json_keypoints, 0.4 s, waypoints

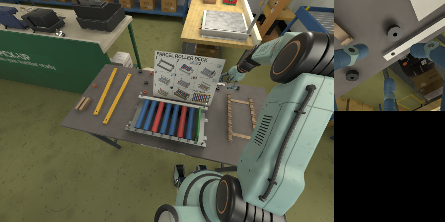R 599 -187 81, 27 7 -96, 93 25 28, 64, tips 0 -40 142, 35 20 142, -34 20 141. Base. Head 1 60. Camera 39 211 645, 50 1 -87, 2 -100 0
{"arm": {"points": [566.5, -194.8, 196.2, 560.0, -197.5, 69.3, 637.7, -176.3, 92.6], "thumb": [0.0, -40.1, 141.8], "index": [34.8, 20.0, 142.0], "middle": [-34.3, 19.6, 141.5]}, "base": [0.0, 0.0, 0.000], "head": [0.018, 1.050]}

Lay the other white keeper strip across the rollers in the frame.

{"arm": {"points": [633.6, -202.6, 170.9, 627.1, -205.3, 44.0, 704.5, -184.1, 67.1], "thumb": [0.0, -39.8, 141.5], "index": [34.2, 20.3, 141.6], "middle": [-34.2, 19.6, 141.5]}, "base": [0.1, 0.2, 0.000], "head": [0.015, 1.049]}
